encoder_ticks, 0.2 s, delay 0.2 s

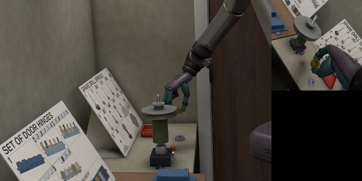R joints 3 33 -6 97 52 53 -109, 545 52 153, 0 1 -100, 38 93 1, 25, tips 15 27 124, 23 66 125, 7 67 125, -10 43 56, -22 41 51. Torso joints 675. Base. Camera -562 1080 559, 78 -59 -21, -61 -79 -7
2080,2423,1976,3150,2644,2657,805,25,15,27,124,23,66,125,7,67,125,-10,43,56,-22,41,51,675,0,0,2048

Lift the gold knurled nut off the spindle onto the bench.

2150,2540,2046,3237,2920,2386,667,10,17,46,119,22,58,123,6,56,121,-11,43,55,-21,41,51,674,0,0,2048
